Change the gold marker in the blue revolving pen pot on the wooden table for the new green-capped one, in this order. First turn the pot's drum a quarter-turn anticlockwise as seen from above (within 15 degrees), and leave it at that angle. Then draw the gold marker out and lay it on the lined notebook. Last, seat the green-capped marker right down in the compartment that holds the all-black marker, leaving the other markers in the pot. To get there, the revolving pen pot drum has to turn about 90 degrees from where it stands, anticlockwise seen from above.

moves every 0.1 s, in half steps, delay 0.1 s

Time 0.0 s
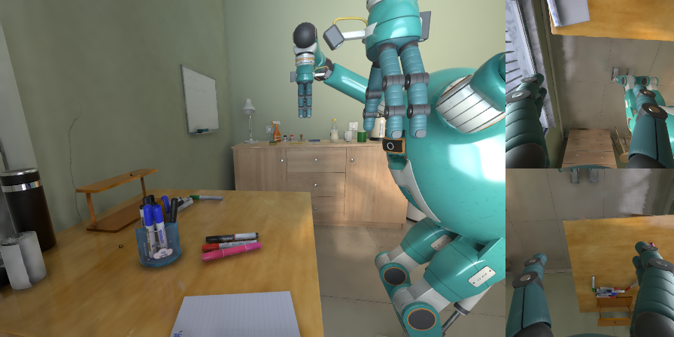C512 R544498445501600500478500403126t500425646i512574647m488574647e577451510 L544504332500600500523500597126t500575645i512426647m488426647e615454308

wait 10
R500506500e493516501 L500506500
R500518500e477550503 L500518500e499506506
R498534499499500497500e468578504 L497530501e502514512
R497544501e469588502 L497542501501500498500e501524513
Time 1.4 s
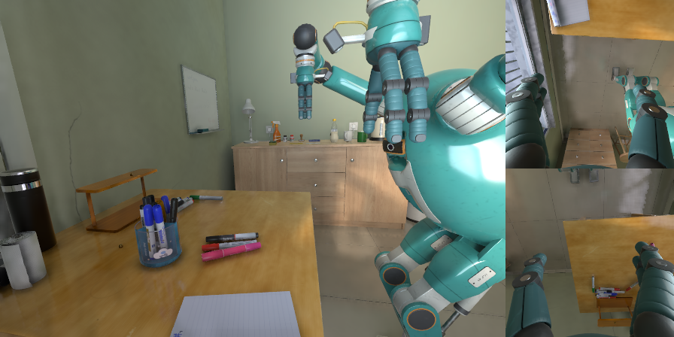C512 R544500445501600500478500402126t500425646i512574647m488574647e575456511 L544506332500600500523500597126t500575645i512426647m488426647e615455308

R499554502e470594500 L500552500e502532512
R501552498e475586498 L501550498500500500500e505532509
R501544498e480570496 L500542500e505532509
R500538500e485562495 L500540500e503534508
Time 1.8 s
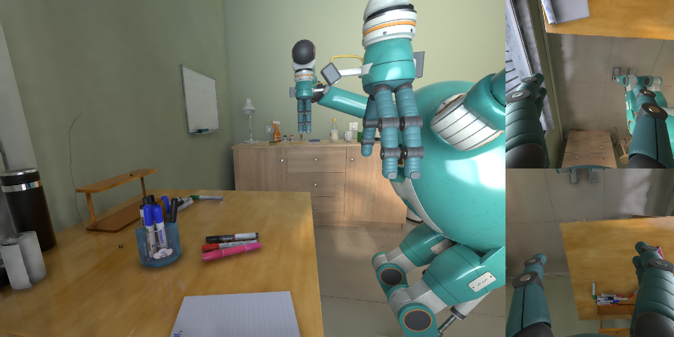C512 R544509445502600499478500402126t500425646i512574647m488574647e568476511 L544515332501600500523500597126t500575645i512426647m488426647e615461310

R500540500e485562495 L500542500e504536506
R503540499e485560495 L500540500e504534506
R502540501e485560495 L500540500e504534506
R500542500e485562494 L500540500e504534506
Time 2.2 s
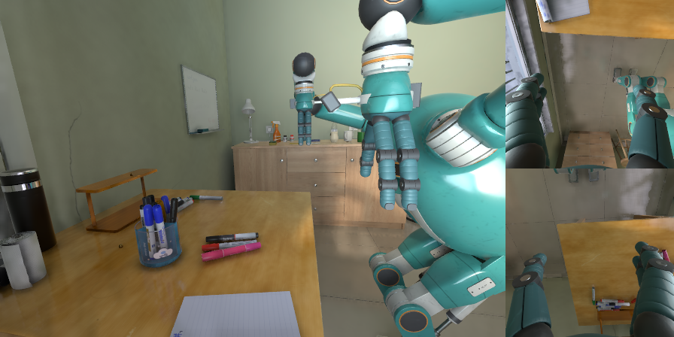C512 R544520445501600499478500402126t500425646i512574647m488574647e565490510 L544526332501600500523500597126t500575645i512426647m488426647e616468312

R500542500e485562494 L500542500499500502500e504536506
R500536500e489550495 L500538500e505536504
R503528499e493536497 L503528499e504534506
R503514499e496520498 L503514499e504524506
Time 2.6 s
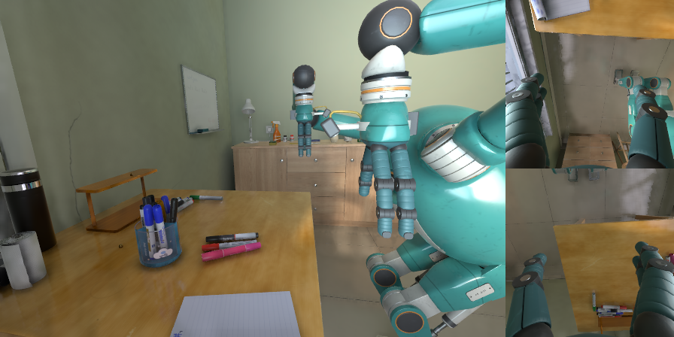C512 R544529445501600500478500402126t500425646i512574647m488574647e562503509 L544534332500600499523501597126t500575645i512426647m488426647e617476313

hold
hold
hold
hold
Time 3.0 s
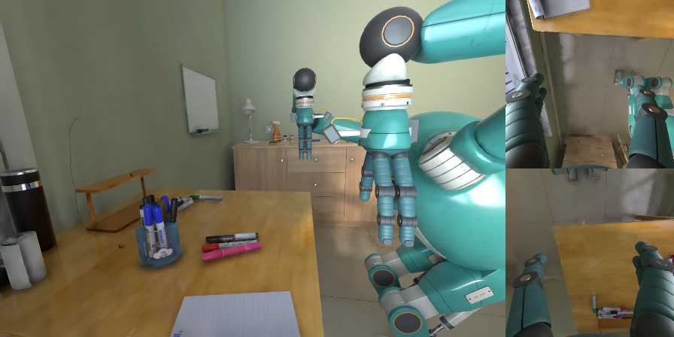C512 R544530445501600500478500402126t500425646i512574647m488574647e561505509 L544536332500600499523501597126t500575645i512426647m488426647e617479314

hold
hold
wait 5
L488502503505504504500t500492500i500509500m500509500e493516486
L470502509507508509500t500488500i500512500m500512500e481534472
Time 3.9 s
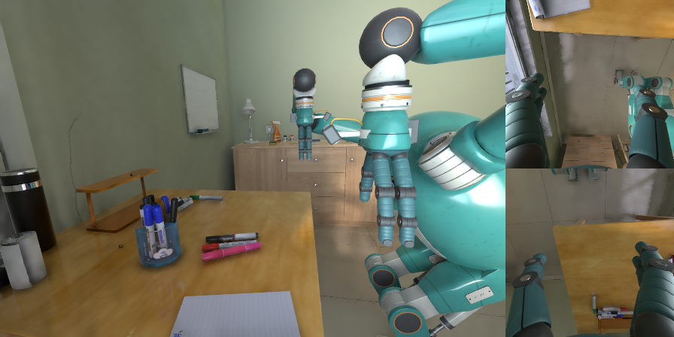C512 R544530445501600500478500402126t500425646i512574647m488574647e561505509 L544536332500600499523501597126t500575645i512426647m488426647e617479314

L449502513511514516500t500489500i500511500m500511500e467548466
L428500519515518520500t500491503i500506502m500506502e459548469
L411500525521524527500t500502500i500502500m500502500e453542477
L396502529522526534500t500501499
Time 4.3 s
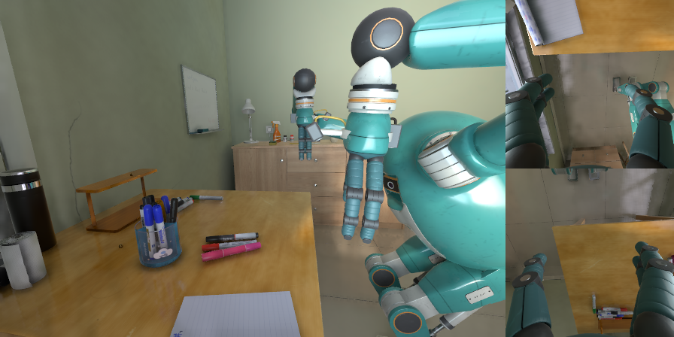C512 R544530445501600500478500402126t500425646i512574647m488574647e561505509 L534536335490599508532495594107t500563646i512438647m488438647e610488308

L391502529522524536500t500501498
L391502529522522536500t500491501i500506501m500506501
L391502529522520536500t500473501i500520501m500520501
L390502528523518538500t500500499i500499499m500499499
